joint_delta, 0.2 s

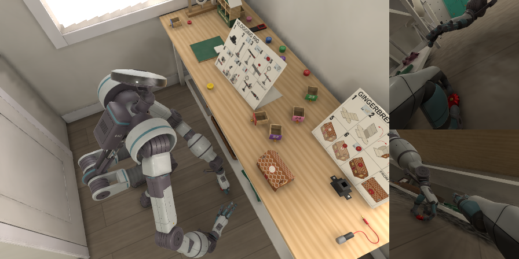R joints 14 43 -18 61 19 60 28, 370 -515 63, 61 33 -72, 73 10 67, 25, tips 72 128 92, 38 177 119, 7 170 142. L joints 76 -3 -92 57 56 -28 -33, 479 -340 6, 0 -3 -100, 4 100 -3, 19, tips 24 -29 133, 25 -84 135, 9 -54 92. Torso joints 69. Base. Camera 91 -842 1915, 22 48 -85, 84 -54 -9

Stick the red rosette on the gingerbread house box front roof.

R500500500500500500500499t500500499m500500500 L500500500500500500500484t501492497i502508496m500500497
